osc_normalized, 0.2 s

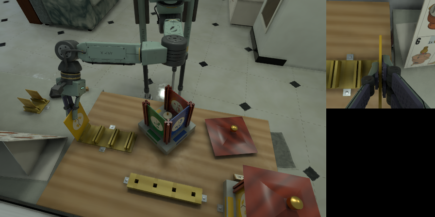R 693 -450 157, 48 -19 -86, -34 -94 3, 3. Base. Camera 1129 -158 724, -60 9 -79, 13 99 2

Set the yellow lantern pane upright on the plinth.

[-0.007, 0.102, 0.231, -0.002, 0.000, -0.020, 1.00, 0.000, 0.000, 0.000]
